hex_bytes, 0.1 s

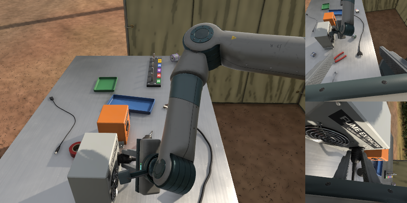R -88 552 513, -48 55 68, 4 -76 65, 28. L 65 267 82, 6 64 76, 100 -4 -4, 128. Camera 630, -1 56 83, 100 2 0

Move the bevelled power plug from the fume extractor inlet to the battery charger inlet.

7B880D7D88007FF800FFF8088147FF7FF800800000
